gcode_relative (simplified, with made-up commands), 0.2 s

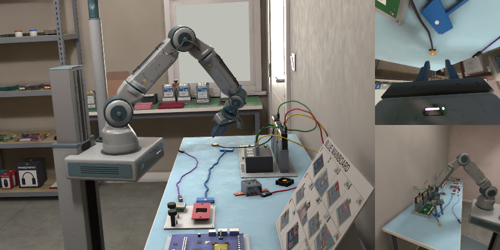R 388 335 70, -50 37 -78, -58 -82 -1, 39. Base. Camera 810 -1696 571, -26 94 -22, 97 25 -5

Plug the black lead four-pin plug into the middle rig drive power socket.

G91 G1 X-10.7 Y20.9 Z-12.7 A2.4 B4.6 C-2.4 S38.8
